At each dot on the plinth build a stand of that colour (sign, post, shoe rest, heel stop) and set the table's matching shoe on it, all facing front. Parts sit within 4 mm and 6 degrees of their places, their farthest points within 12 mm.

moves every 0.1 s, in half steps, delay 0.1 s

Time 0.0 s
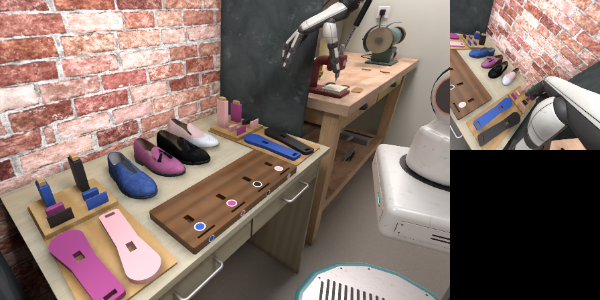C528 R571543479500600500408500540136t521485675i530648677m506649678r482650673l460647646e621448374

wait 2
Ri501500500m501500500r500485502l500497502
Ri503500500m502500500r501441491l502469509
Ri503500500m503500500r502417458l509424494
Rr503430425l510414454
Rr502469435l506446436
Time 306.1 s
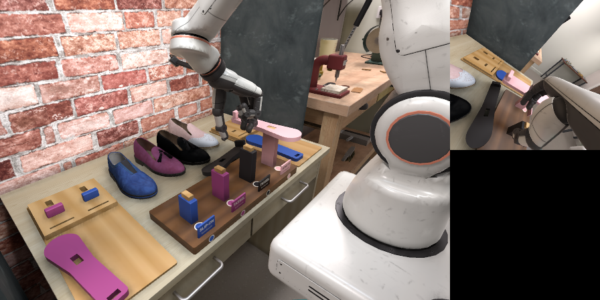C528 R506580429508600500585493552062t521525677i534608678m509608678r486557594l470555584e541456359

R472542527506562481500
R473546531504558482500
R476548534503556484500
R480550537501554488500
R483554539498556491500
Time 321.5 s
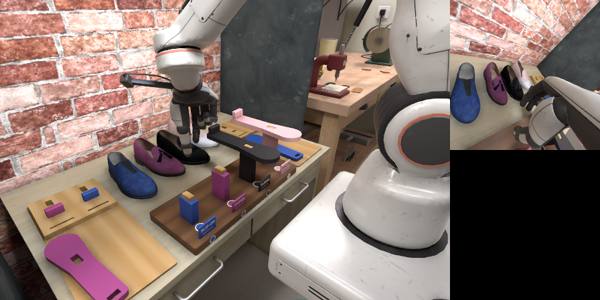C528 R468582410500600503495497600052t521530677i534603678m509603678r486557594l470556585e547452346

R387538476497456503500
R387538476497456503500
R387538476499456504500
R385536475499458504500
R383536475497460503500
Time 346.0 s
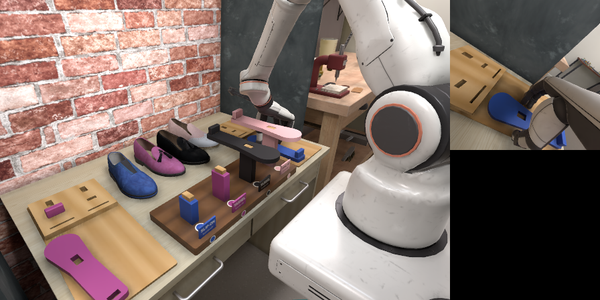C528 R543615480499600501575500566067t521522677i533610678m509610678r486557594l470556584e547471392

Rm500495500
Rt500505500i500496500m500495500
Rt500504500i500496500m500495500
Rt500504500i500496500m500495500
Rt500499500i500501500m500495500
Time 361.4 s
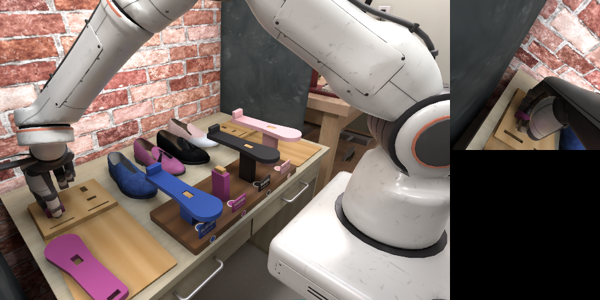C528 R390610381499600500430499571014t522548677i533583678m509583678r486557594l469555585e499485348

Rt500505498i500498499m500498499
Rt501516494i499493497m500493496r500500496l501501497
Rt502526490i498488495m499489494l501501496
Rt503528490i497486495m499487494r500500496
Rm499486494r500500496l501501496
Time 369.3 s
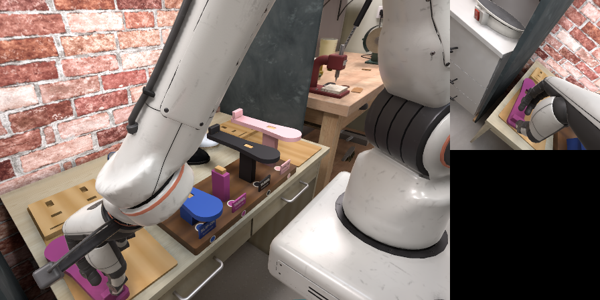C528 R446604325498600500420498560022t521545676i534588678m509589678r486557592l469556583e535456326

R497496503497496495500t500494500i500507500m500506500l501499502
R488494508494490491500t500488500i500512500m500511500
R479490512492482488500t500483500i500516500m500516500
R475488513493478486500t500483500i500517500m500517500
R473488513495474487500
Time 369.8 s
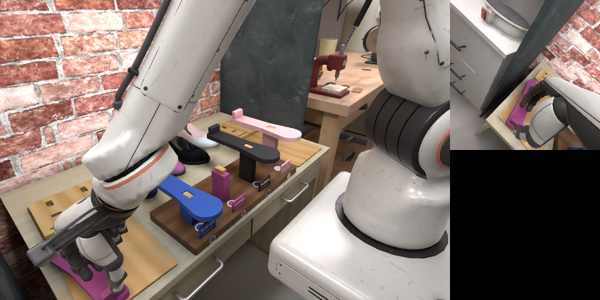C528 R443602327508600496414509550056t521528676i534605678m509606678r486557594l470555585e534456330

R475490513496472489500
R477492513496472491500
R479492512497472493500
R479494510499472496500
R482496508499470496500
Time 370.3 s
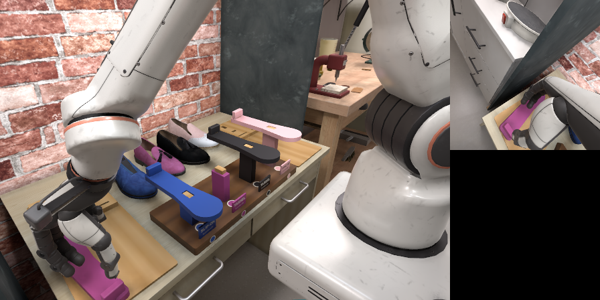C528 R437601330518598497405518525068t521522676i534611678m509612678r486557594l470555585e530458334

R484496509499470496500
R484496509500470498500
R488496510500470500500
R488498510500468500500
R488498510500468502500
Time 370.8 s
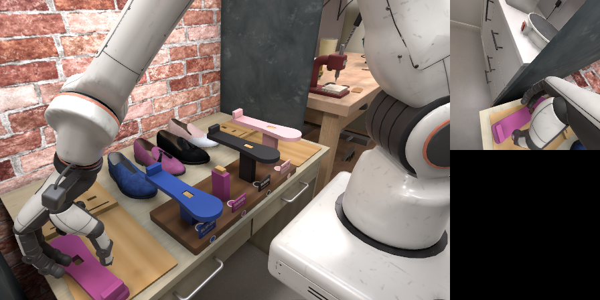C528 R433600332521598503402521497068t521522676i534611678m509612678r486557594l470555585e526460337

R488498510500466502500
R487500512500466502500
R487500512497466503500
R489500512497464505500
R489500514494462507500
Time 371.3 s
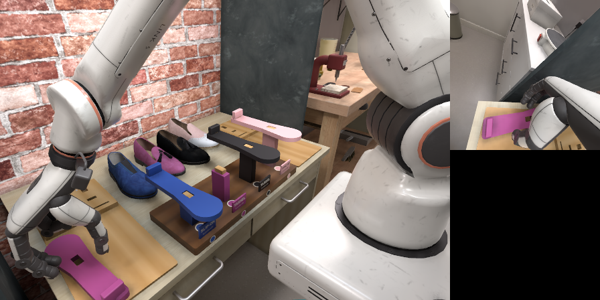C528 R428601335517598508408519465068t521522676i534611678m509612678r486557594l470555585e522462340

R488502516494460507500
R486502519492456509500
R487504522490454510500
R486506528488452510500
R485506532486454509500
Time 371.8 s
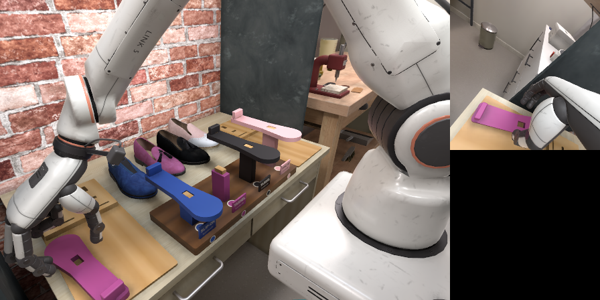C528 R423602340505600506430508429068t521522676i534611678m509612678r486557594l470555585e516468348

R486508530486464507500
R491506523491476504500
R498502512
hold
R504498499500500500500
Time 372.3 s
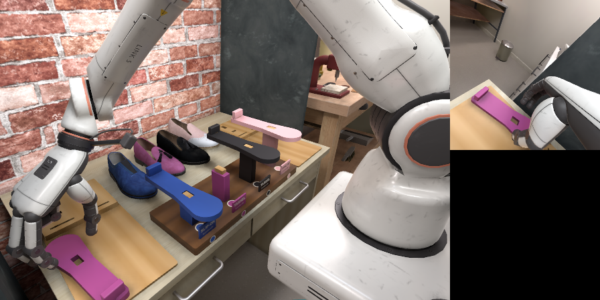C528 R421603345501600500445500417068t521522676i534611678m509612678r486557594l470555585e511473354

hold
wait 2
R502512498
R502528498
R504538501
R504538501
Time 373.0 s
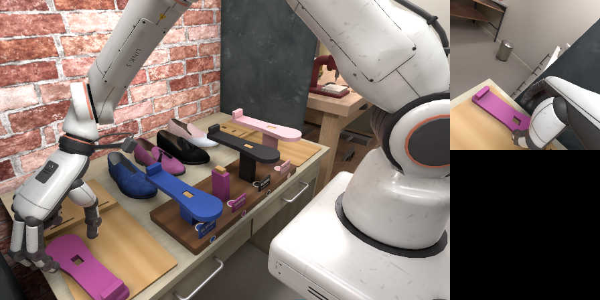C528 R421607344501600500445501416068t521522676i534611678m509612678r486557594l470555585e508476354

R504530501
R502518500
R502512500
R502512500
hold
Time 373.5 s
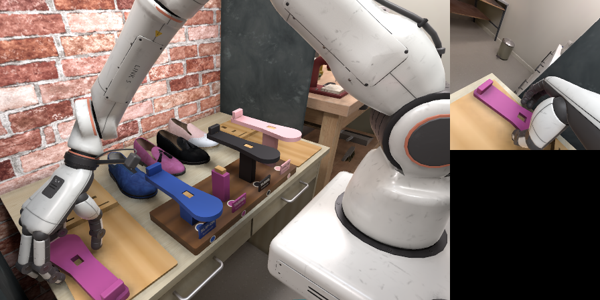C528 R421615344501600500445500416068t521522676i534611678m509612678r486557594l470555585e505479355

hold
hold
Rt500504500i500497500m500498500
Rt500507500i500495500m500496500
Rt500506500m500496500
Rt500504500i500495500m500496500
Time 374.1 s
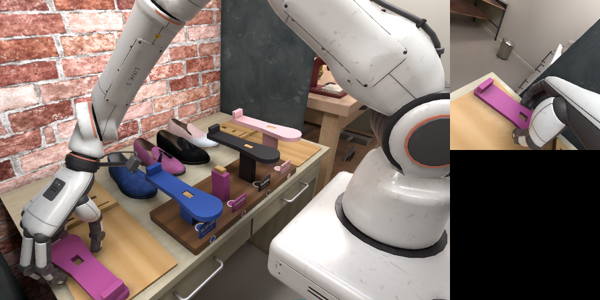C528 R421615344501600500445500416059t522527676i534607678m509608677r486557594l470555585e505479355

Rt500503500i500495500m500496500
Rt500503500i499500500m500496500
Rt500504500m500496500
Rt500505500i499497500m500499500
Rt501515497i500491499m500494498r500501496l500501497
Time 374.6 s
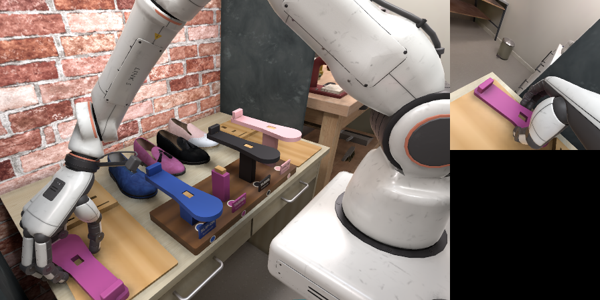C528 R421615344501600500445500416054t522529677i533605678m509605678r486557594l470555585e505479355

Rt502525494i499487498m500489497r500500496l501500496
Rt502526493i499486497m500486496r500500496l501501496
Rt501527493i499485497m500484496r500500496l501501496
Rr500500496
Rr499501496l500501497
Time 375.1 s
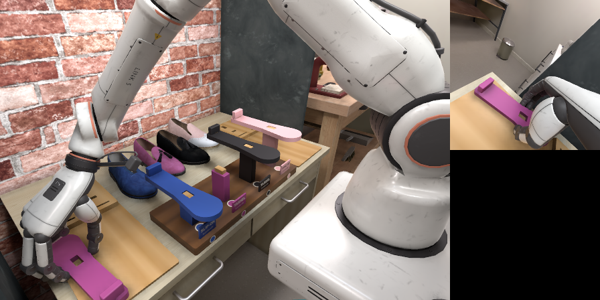C528 R421615344501600500445500416050t522532676i534602678m509604678r486557587l470557578e505479355

Rr499501496l500501497
hold
R502490500t502527493r500501496l500501497
R502482500
R502476500r500501497l500501497
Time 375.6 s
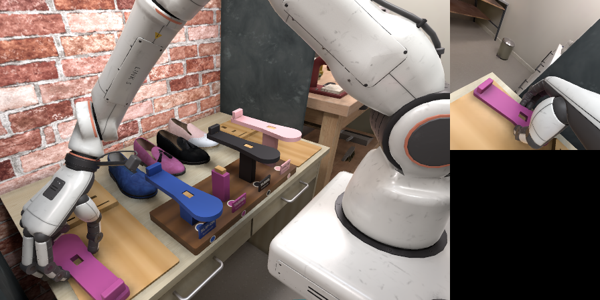C528 R421613344501600500445500416050t522532676i534602678m510604678r486559582l469559574e506478355

R502478498r500502498
R502484498
hold
hold
hold
R496478507500508500500
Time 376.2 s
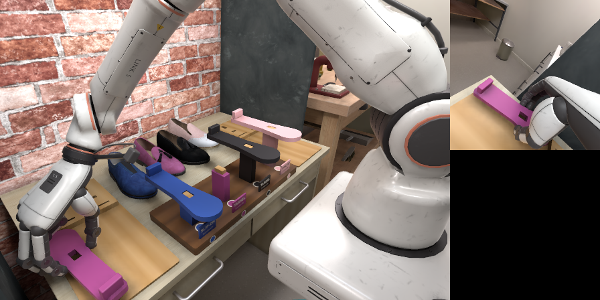C528 R421611344501600500445500416050t522532676i534602678m510604678r486560580l469559572e507477354

R488454516498520500500
R486428528498534498500
R490414539500546498500
R499412551500556500500
R514420558500564500500
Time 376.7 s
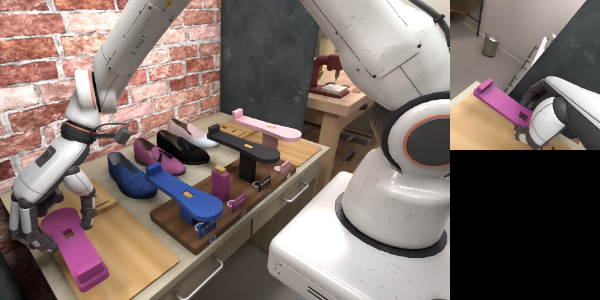C528 R418595351502600499423500436050t522532676i534602678m510604678r486560580l469559572e519466353

R528436561500568500500
R537450559502568500500t503527493i498486497m499484495r499501499
R544466554502562498500
R545474550502558498500
R540482541502548500500
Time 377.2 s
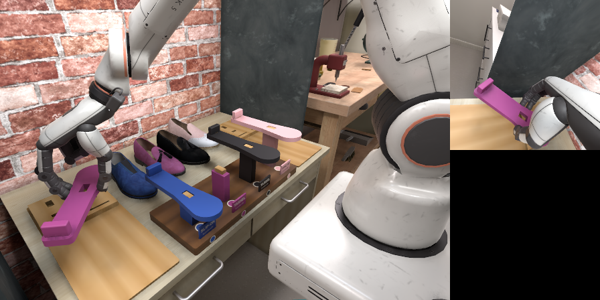C528 R426581367501600496400500492050t522532676i534602678m509604678r485561579l469559572e538455349

R536488534502540500500
R531492527502532498500
R528494522502528498500
R526496520502526498500
R525498518502522498500
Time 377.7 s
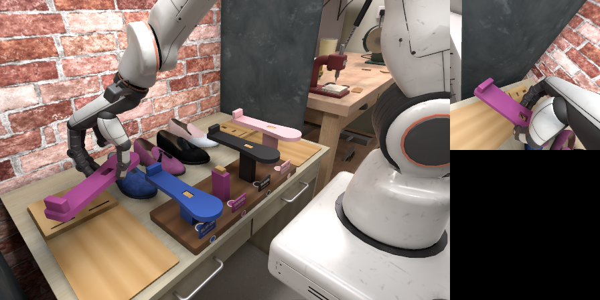C528 R434578375499600496404500528050t522532676i533602678m509604677r485561579l469559572e546452346

R523498517502520498500
R525498518502522498500
R525498518502522498500
R526498520500522498500
R528498522500526498500
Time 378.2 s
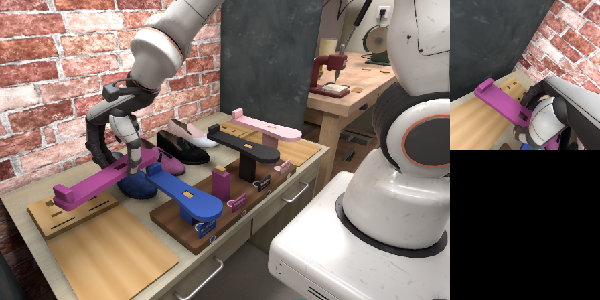C528 R440578380498600497412500548050t522532676i533602678m509604677r485561579l469559572e550451344

R534498524500532498500
R543498530502540498500
R553498538502552498500
R564502544502562498500
R572502546502568498500
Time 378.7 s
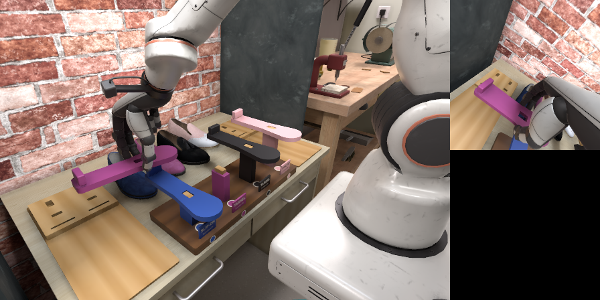C528 R451578389497600498438500578050t522532676i533602678m509604677r485561579l469559572e555449342

R578504545502570498500
R579504543503572497500
R580504537503572497500
R582506530501572496500
R586506520501572496500
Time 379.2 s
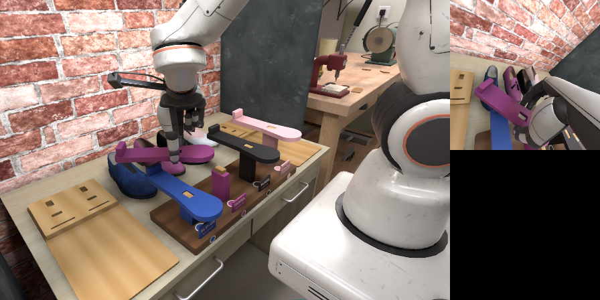C528 R472579400495600501500499600050t522532676i533602678m509604677r485561579l469559572e555449342

R587506506501572494500
R582506491499568494500
R572508479497558493500
R558512476497544495500
R536518483499526496500
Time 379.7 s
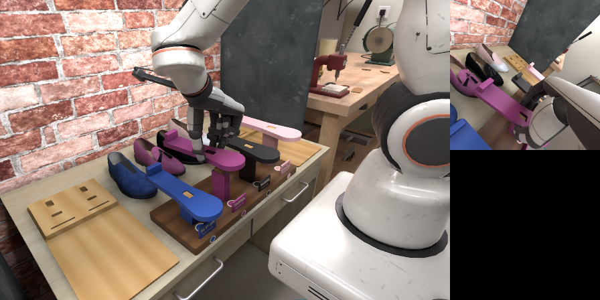C528 R492581399497600502557500582050t522532676i533602678m509604677r485561579l469559572e554450343

R519520490499514496500
hold
hold
hold
hold
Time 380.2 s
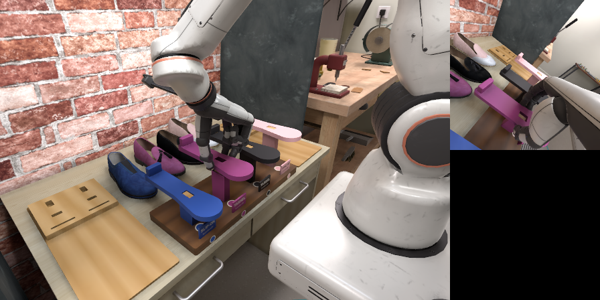C528 R496584397499600502565499576050t522532676i533602678m509604677r485561579l469559572e551450343

R502504500500498502500
R502510500500496502500
R502512498502496502500
R502510498
R502510500
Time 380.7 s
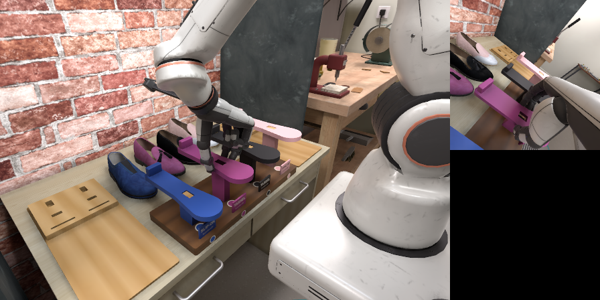C528 R496586397498600502563500578050t522532676i533602678m509604677r485561579l469559572e550450343

R500508502
R500508500
R502508500
hold
hold
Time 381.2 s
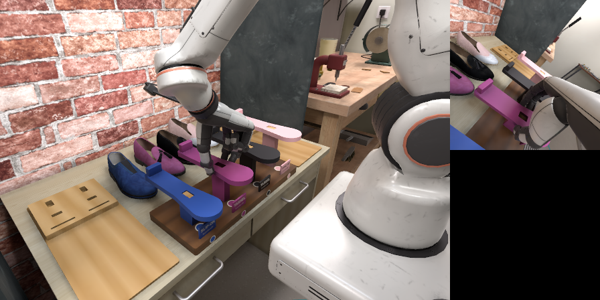C528 R496588397498600502563500578050t522531676i533602678m509603677r485561579l469559572e549451344

R502508498
R502510498
R504512499
R504512499t501528493m499486496
R504512499
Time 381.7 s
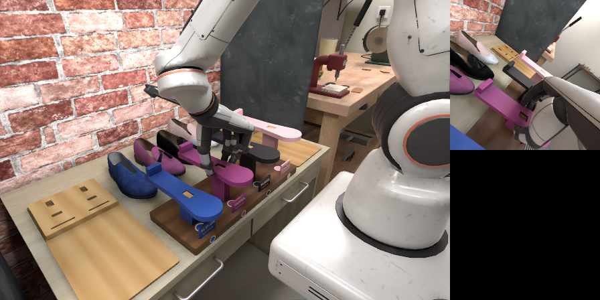C528 R496589397498600502563500578050t523531676i533602678m509604677r485561579l469559572e548451344

R502512498
hold
hold
R504502499
R504496499
hold
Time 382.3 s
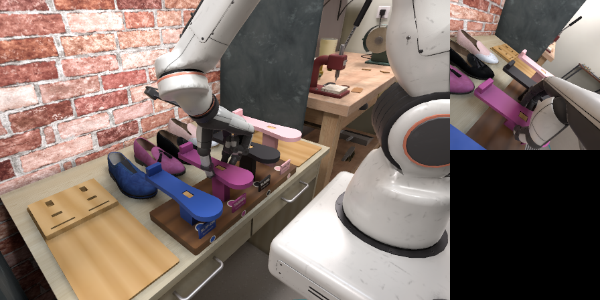C528 R496590397498600502563500578050t522531676i533602678m509604677r485561579l469559572e548451344

R502496500
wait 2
R502502500t500514497i500493499m500493498
R502504500t501500500i500499500m500499500
Rt500499500i500501500m500501500
Rt500499500i500502500m500502500
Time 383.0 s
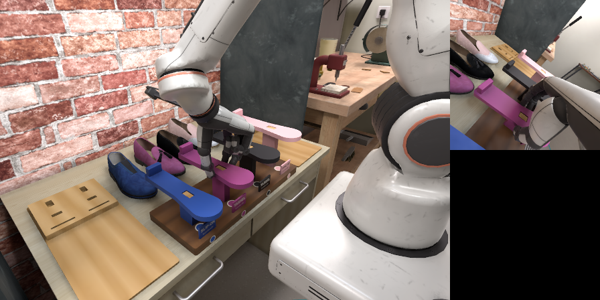C528 R496590397498600502563500578053t523529676i533603678m509605677r485561579l469559572e548451344

Rt500499500i500502500m500502500
Rt500498500i500503500m500503500
Rt499493500i500506500m500506500r500498505l501498504
Ri500506500m500504500l500498504
Rr500498510l501497508
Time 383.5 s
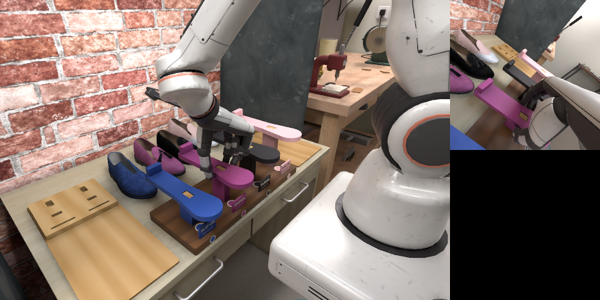C528 R496590397498600502563500578065t522523676i534609678m509611677r486559583l469558575e547451344

Rr500499507l500499505
R500486500t500494500i500506500m500506500r500500505l501500504
R500468502500498500500t500491500i500510500m500509500r500500503l501500502
R497460514i500508500r500500503l501500502
R491460533502498498500l500500502
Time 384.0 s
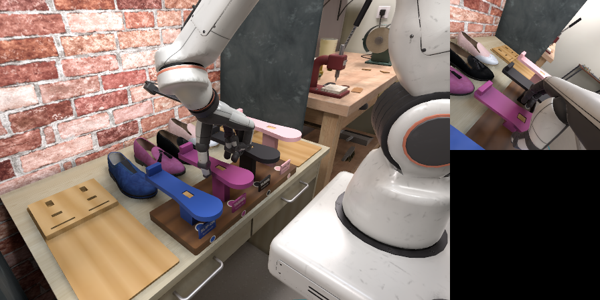C528 R496585398498600502562500579083t521514676i534619678m509619677r486558591l469556582e551450343

R478458563505496495500r500499502l500500502
R469456587506494493500
R463460607507494495500l501499501
R461466616507494495500l501499501
R460480620507494497500
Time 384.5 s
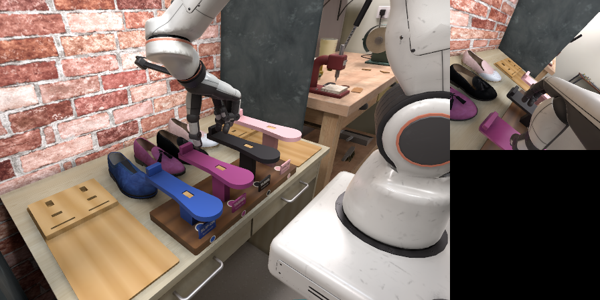C528 R487574422502600506558494581085t521513676i534620678m509620677r486557594l469555584e545452350

R458496622506494499500
R460514622502494500500
R460526622500494502500
R460536620499494504500
R460540620497494505500
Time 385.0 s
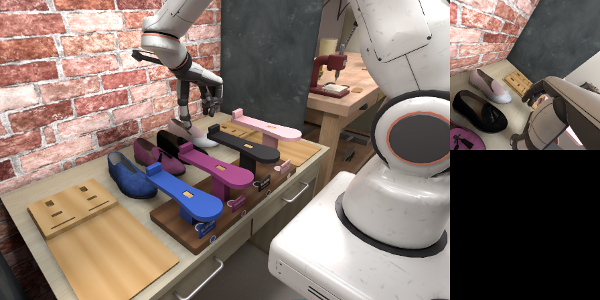C528 R476578455503600505553495584085t522513676i534620678m509620677r486557594l470555584e531463367

R462542621496494507500
R464542619497494505500
R466540613499496504500
R468536604501496504500
R475528581
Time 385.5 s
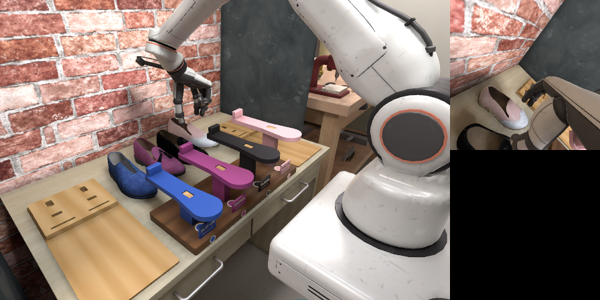C528 R466589486500600499550501587085t522513676i534620678m509620677r486557594l470555584e521483387

R482520557
R491510531
R498504512
hold
hold
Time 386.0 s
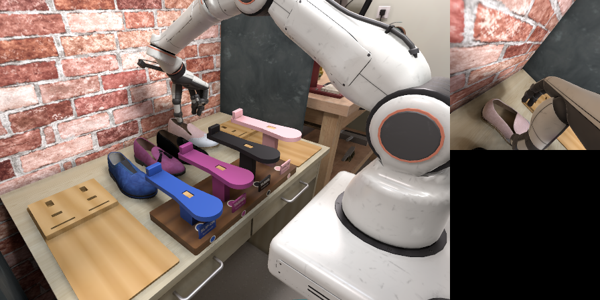C528 R464592494499600500549500587085t522513676i534620678m509620677r486557594l470555584e518491392

hold
R500498498
hold
R498498498
hold
R500498498
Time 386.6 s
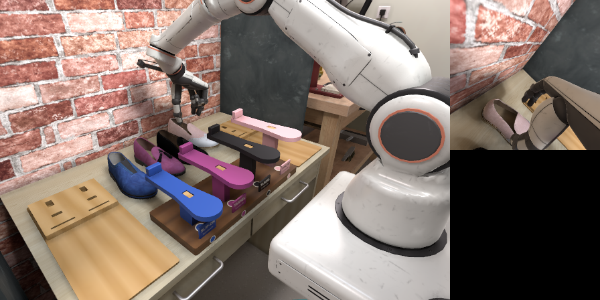C528 R463592494499600501549500587085t522513676i534620678m509620677r486557594l470555584e518491392

hold
hold
R504514499
R506530499
R506544499
R504546501
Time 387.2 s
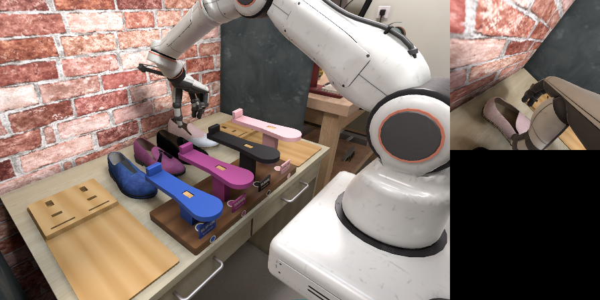C528 R464598494499600501549500587085t522513676i534620678m509620677r486557594l470555584e517493393

R502548498
R502546498
R502536498
R502526498
R500512500
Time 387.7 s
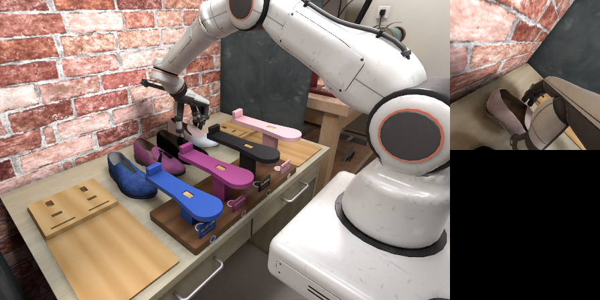C528 R464609494499600501549500587085t522513676i534620678m509620677r486557594l470555584e516498395

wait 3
R502498498
hold
Rt500506500i500495500m500495500
hold
Ri500495500
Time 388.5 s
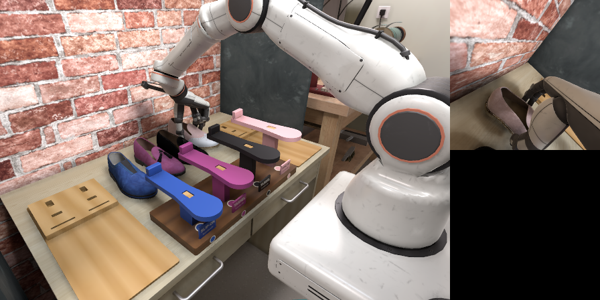C528 R464610495499600501549500587080t522516676i534617678m509617677r486557594l470555584e516499395

Rt500504500i500495500m500496500
Rt500504500i500495500m500496500
Rt500504500i500495500m500500501
Rt500499500i500499500
Rt500509499i500496499m500496499r500500499l500500499
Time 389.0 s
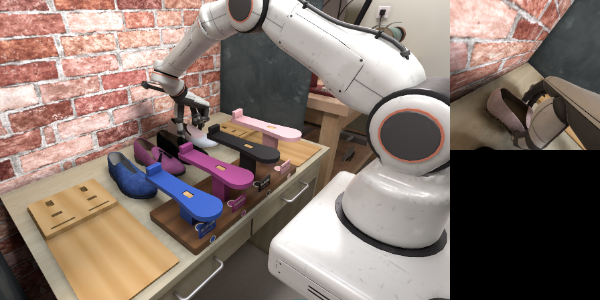C528 R464610495499600501549500587071t522520676i534611678m509614678r486557594l470555584e516499395

Rt501519498i499492499m500490498r500500496l501501496
Rt502527496i499488499m500487497
Ri499488499r500500496l501501496
Rt502526495i499485498m499486497r500500496l501501497
Ri499485498m499486497r500501496l501501497
Rr500501496l500501497
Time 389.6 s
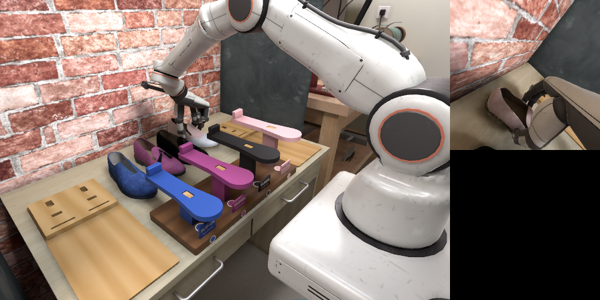C528 R464610494499600501549500587063t522525676i534609678m509610678r486557588l470557579e516499395

Rr500501496l500501497
hold
Rr500501496l500501497
R502496498
hold
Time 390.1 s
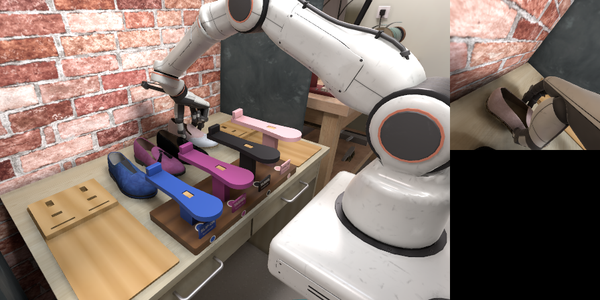C528 R464610495499600501549500587061t522526676i534608678m509609678r486558582l469559574e516498395

Rt501524496r499502498l500501499
hold
hold
R502490500
R502482500
R502476498
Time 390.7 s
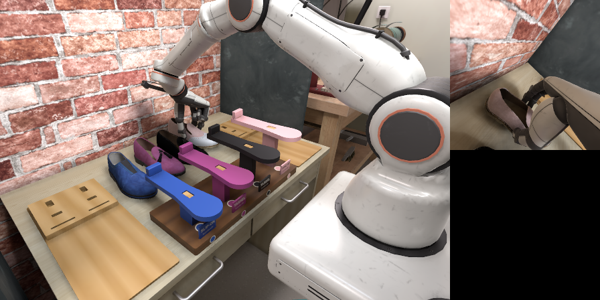C528 R464608495499600501549500587061t521526676i534607678m509609678r486560580l469560573e516498395

R502478498
R500486498
hold
hold
hold
R502474500
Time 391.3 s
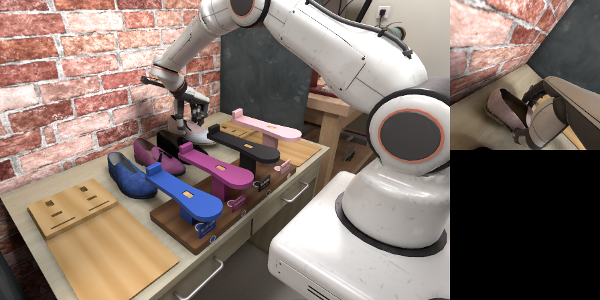C528 R464606494499600501549500587061t521526676i534607678m509609678r486560580l469560573e516496394

R504446499
R507412495500502502500
R514394491
R524384483498502498500
R536386475
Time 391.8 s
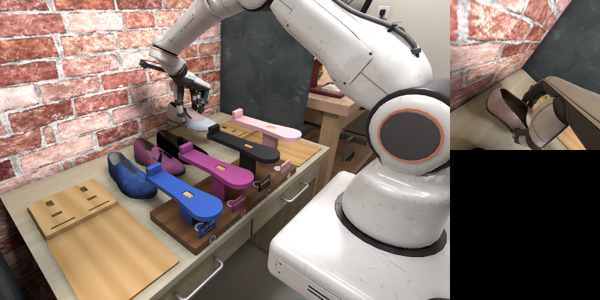C528 R466586493498600501550500586061t521526676i534607678m509609678r486560580l469560573e522484389

R548392465497504497500
R561406456497506497500
R573422446497506497500
R585438438497506497500
R595452430495508497500
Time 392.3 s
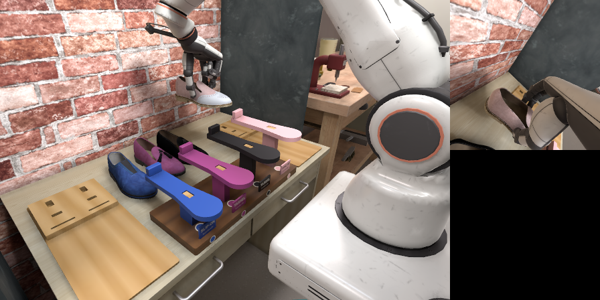C528 R482561481500600500554500584061t521526676i534607678m509609678r486560580l469560573e536465376

R600466425495510497500
R602482426497510497500
R604492424498508498500
R604500422498508498500
R604506422500508500500
